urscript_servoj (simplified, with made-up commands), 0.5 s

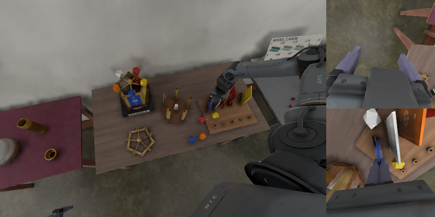R joints 36 81 -83 87 -42 -5 -19, 282 -571 126, 0 0 -100, -93 -37 0, 5. L joints -10 7 12 111 38 -105 7, 341 399 195, 1 0 -100, 82 -58 0, 94. Torso joints 638. Base. Camera 203 -41 957, 29 -28 -92, -69 -72 0
right: servoj([0.6224, 1.4129, -1.4573, 1.5163, -0.7383, -0.0878, -0.3280])
right: rq_move(241)
left: servoj([-0.1817, 0.1267, 0.2089, 1.9374, 0.6647, -1.8314, 0.1239])
left: rq_move(0)
set_torso([0.638])
set_base([0.000, 0.000, 0.0000])

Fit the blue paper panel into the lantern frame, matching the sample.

right: servoj([0.6301, 1.4346, -1.4487, 1.5436, -0.7551, -0.0904, -0.3217])
right: rq_move(255)
set_base([0.000, 0.000, -0.0001])
